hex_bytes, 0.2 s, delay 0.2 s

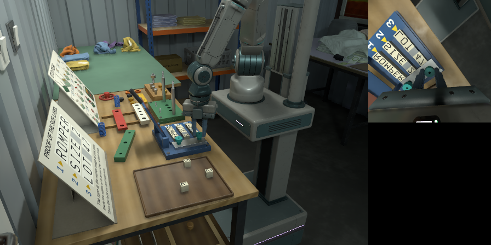R 48 507 905, 0 100 0, 97 0 -23, 24. Base. Camera 569, -1 46 89, 100 1 0

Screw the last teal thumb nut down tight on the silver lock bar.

800800800800800800A48800800800
